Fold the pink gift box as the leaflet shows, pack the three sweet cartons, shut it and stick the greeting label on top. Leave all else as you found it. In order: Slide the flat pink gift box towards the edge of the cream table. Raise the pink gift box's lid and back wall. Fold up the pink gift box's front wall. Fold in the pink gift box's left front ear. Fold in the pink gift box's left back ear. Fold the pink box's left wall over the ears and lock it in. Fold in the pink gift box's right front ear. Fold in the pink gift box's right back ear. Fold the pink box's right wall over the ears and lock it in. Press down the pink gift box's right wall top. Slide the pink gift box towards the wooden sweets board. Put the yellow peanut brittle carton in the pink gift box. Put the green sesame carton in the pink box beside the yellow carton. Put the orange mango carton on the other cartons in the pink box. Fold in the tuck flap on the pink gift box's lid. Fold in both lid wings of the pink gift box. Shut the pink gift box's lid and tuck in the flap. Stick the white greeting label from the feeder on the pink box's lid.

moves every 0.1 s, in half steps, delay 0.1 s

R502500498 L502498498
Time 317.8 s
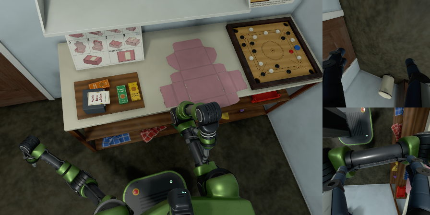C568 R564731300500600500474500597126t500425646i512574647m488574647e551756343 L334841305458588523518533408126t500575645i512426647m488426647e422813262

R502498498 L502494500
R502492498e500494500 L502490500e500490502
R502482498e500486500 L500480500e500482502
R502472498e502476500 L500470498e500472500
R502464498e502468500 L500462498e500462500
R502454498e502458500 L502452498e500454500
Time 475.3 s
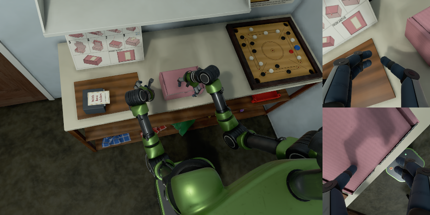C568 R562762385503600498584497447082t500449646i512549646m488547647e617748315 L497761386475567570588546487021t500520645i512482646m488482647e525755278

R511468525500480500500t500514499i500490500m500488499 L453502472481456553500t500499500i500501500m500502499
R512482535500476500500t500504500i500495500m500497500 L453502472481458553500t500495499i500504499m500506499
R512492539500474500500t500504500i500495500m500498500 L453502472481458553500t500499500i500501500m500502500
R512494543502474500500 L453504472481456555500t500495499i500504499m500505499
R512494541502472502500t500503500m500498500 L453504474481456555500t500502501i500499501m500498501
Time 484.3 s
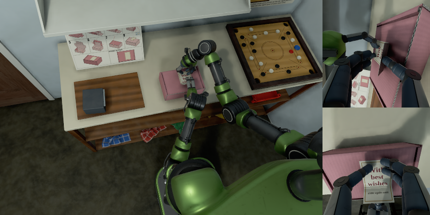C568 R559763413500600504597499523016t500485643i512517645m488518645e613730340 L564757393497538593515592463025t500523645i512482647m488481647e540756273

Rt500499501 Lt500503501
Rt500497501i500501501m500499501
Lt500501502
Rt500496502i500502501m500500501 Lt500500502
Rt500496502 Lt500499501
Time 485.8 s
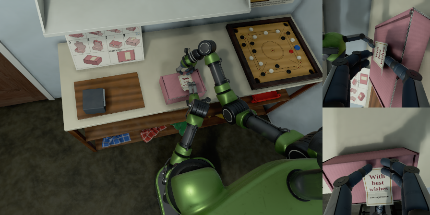C568 R559763412499600503597500524017t500483644i512518646m488517645e613730340 L566757384497537593515592464031t500526646i512478647m488478647e539758265

R510512458 L423482444500496502500t500502499i500496500m500496500
R511512448 L400480467502494502500t500503499
R513512447 L387480482502494502500t500505500i500495500m500496500
R513512449 L376480488502494504500t500505500
R513514449 L370480487502492504500t500507500i500495499m500495499
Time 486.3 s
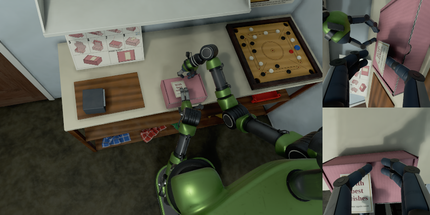C568 R561763406499600504597500523018t500483644i512519646m488517645e615736334 L552754374495537593515592464038t500528644i512474647m488474647e535759254

R513514447 L368480487502492504500
R513514447 L376480488504492504500t500507501i500495500m500495500
R513514447 L386482488504492504500
R510516454 L402484489502492504500t500506500i500495500m500495500
R508520470 L414486492502494504500t500505500
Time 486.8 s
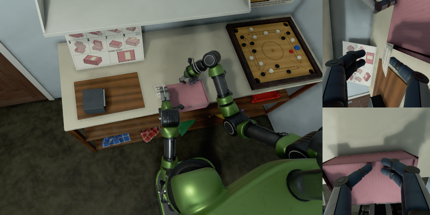C568 R563763396499600504597500523018t500483644i512519646m488517645e617741327 L525750371490535593514593467053t500537645i512468647m488468647e535758251

L438488493t500503500
R505520490 L464494496502496502500
Lt500499500
L496498500t500498500
Lt500497500
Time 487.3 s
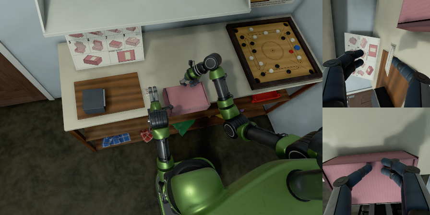C568 R564763393499600504597500523018t500483644i512519646m488517645e618743325 L512748369486534593514594468060t500541645i512465646m488464646e535758252

hold
Lt500497500
R505506490
R507490490498498498500
R520466491502498500500 Lt500498500
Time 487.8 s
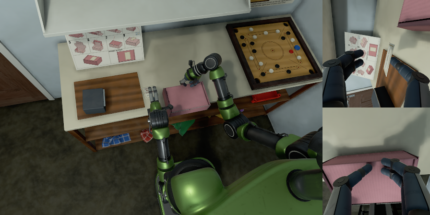C568 R564763393499600504597500523019t500482644i512519646m488517645e618743325 L512748369486534593514594468056t500538645i512465646m488464646e535759252

R536444496508500502500
R554440501516500505500t500498500i500501500m500502500
R564454503520500505500t500497500i500502500m500503500
R570466508522500505500t500493500i500506500m500507500 Lt500500501
R574470510524500505500t500496500i500504500m500504500
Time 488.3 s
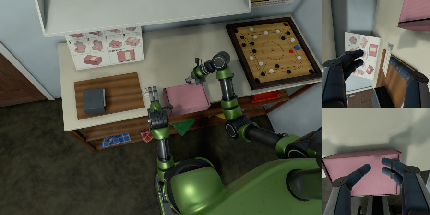C568 R571754393497599511597501524024t500479645i512520646m488520646e621744324 L512748369486534593514594468055t500536645i512465646m488464646e535759252

R576468510526502505500t500493500i500507500m500507500
R576466508526502505500t500497500i500504500m500504500 Lt500501500
R572468508526502503500t500494500i500506500m500506500
R568470508524500503500t500497500
R562474507522500503500t500494500i500506500m500505500
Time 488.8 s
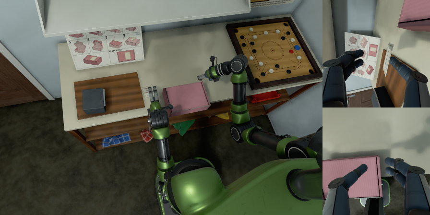C568 R588747396492595530597501523041t500470645i512528646m488529646e630749319 L512748369486534593514594468056t500537646i512465646m488464646e535759252

R554476507518500503500t500497500i500504500
R546480506516502503500t500495500i500505500m500505500
R540482504514502503500 Lt500500499
R528488501t500497500
R514492501506500502500
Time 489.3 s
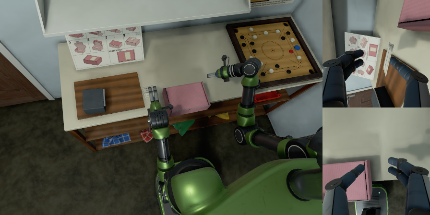C568 R598742398490590541597501523052t500465645i512534646m488534646e634750317 L512748369486534593514594468056t500537646i512465646m488464646e535759252

hold
hold
R500500498
hold
hold
R476516455502504500500
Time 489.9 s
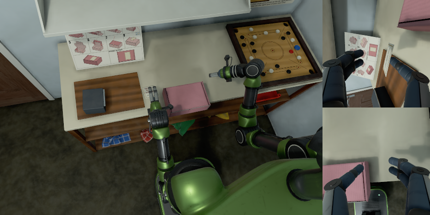C568 R600742399489589544597501523054t500464645i512535646m488535646e635751316 L512748369486534593514594468056t500537645i512465646m488464646e535759252

R451534411504506500500
R428548376508508500500
R423548366508510500500 Lt500500501
R423550366508510500500
R427552368508510500500
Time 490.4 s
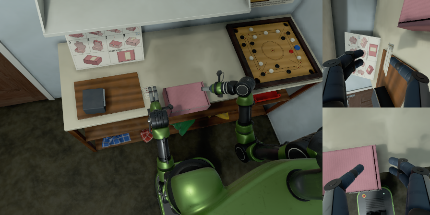C568 R588749379491588548598500517054t500464645i512535646m488535646e635756298 L512748369486534593514594468056t500538645i512465646m488464646e535759252

R429558370508508502500
R429564372510508503500
R430576390512508503500
R434584414514506501500
R450576459510504501500
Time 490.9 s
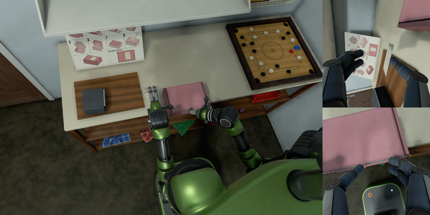C568 R572765351495583555600499510054t500464645i512535646m488535646e650758272 L512748369486534593514594468056t500537646i512465646m488464646e535759252

R466560500
R481536525
R486516533 Lt500499499
R490504540
R489500550
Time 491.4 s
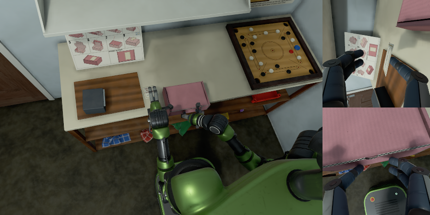C568 R567773354495582557600499509054t500464645i512535646m488535646e651758272 L512748369486534593514594468056t500537646i512465646m488464646e535759252

R489498558
R487498559 Lt500501500
R487498561
R487498559
R489498560
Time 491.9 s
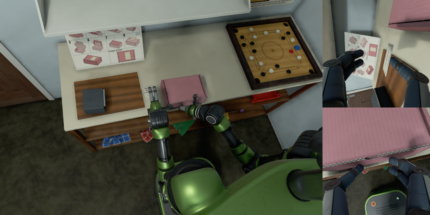C568 R564773367495582557600500509055t500464645i512535646m488535646e641759280 L512748369486534593514594468056t500537645i512465646m488464646e535759252

R489498558
R489498552i500501501
R492498544
R495498528
hold
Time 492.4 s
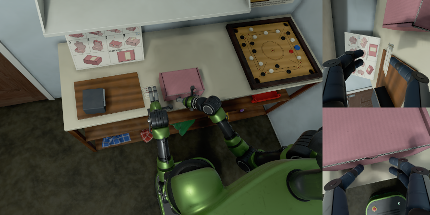C568 R561773377495582557600500509055t500464645i512536647m488535646e636758286 L512748369486534593514594468056t500537645i512465646m488464646e535759252

Lt500501501
hold
Rt500499501
Ri500499499
R502498498 Lt500499500
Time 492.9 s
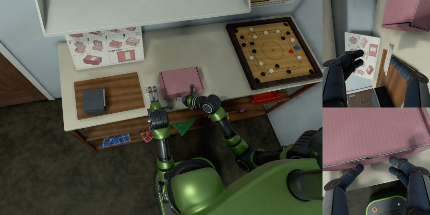C568 R561773378495582557600500509055t500463646i512536647m488535646e635758287 L512748369486534593514594468057t500538646i512465646m488464646e535759252

R508480494
R518456491
R530426498t500500499
R536406510498500500500t500503499i500498500m500498500 L504496498
R530420534490498499500t500505499 L526480509500504496500t500499499
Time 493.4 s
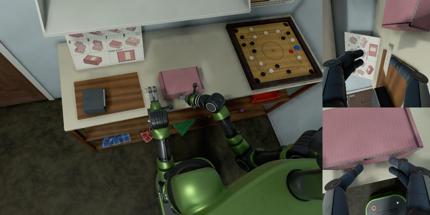C568 R565763378495582557600500509055t500463646i512535646m488535646e634758289 L512748369486534593514594468056t500538646i512465646m488464646e535759252

R521448559478496497500t500502500m500499501 L555460525502508494500
R514474581470494494500t500503500i500498500m500498500 L582456542502510492500
R509484593466492494500t500510498i500492499m500492499 L599468551500508494500
R511484597462490494500t500505500i500496500m500495500 L607484554500508498500
R511482597462490494500t500504500i500496500m500495500 L611492554t500501500
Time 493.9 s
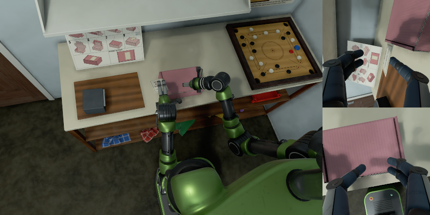C568 R568756394496592539599499514040t500472644i512529646m488529646e624751311 L528742378492534594516593468055t500537645i512465646m488464646e534758262

R513480595462490494500t500502501i500496501m500496501 L611496552502506500500
R511480591464490496500t500505500i500497500m500497500 L611498554500506500500
R510482583466492496500t500501500i500499500m500499500 L612502550500506498500
R510484575470492496500t500501500i500499500m500498500 L612504548
R509486563476494497500t500508498i500493499m500493499 L598506537500504500500
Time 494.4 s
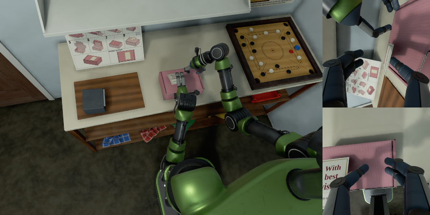C568 R569753413498599513598499521035t500475645i512526646m488526646e618735337 L551742390495534594515593468056t500537645i512465646m488464646e539756273

R507488552480494499500t500504500i500496500m500495500 L581504524t500500501
R504490534486496499500i500496500m500496500 L551504513
Rt500503500i500497500m500497500 L526502503t500500501
R500496504t500512496i500490497m500490497
Rt500500501i500500501m500499500
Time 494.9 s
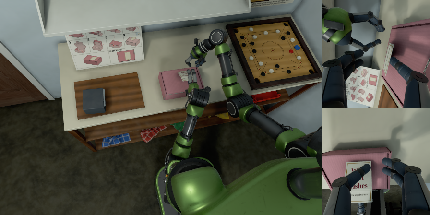C568 R570751420499600503597500524023t500480645i512521646m488520646e617726346 L562743394496534594514593467056t500537646i512465646m488464646e542755278

Ri500501501m500502501
hold
R490504493 L500502498t500500499
R471514482m500501500 L500514496496500498500
R449526471 L500526496490500497500
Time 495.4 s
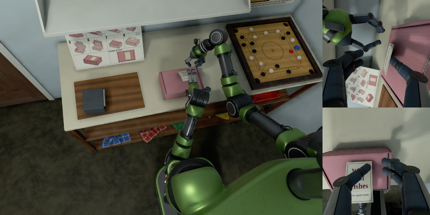C568 R570752420499600503597500524023t500480646i512520647m488520647e617726346 L562743394496534594514593467056t500537646i512465646m488464646e542755278

R438534467 L500534494484500497500
R444540467 L498530496484500497500
R461546474 L500520496
R479548481 L500508498
R495542488
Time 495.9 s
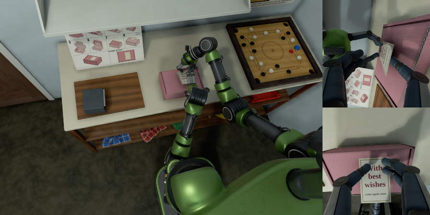C568 R559760413499600503597500524023t500479646i512520647m488520646e612729341 L562749393497542591516590459056t500537645i512465646m488464646e542755278

R498528494
Rt500499500
Lt500499500
Rt500498500
Rm500499501
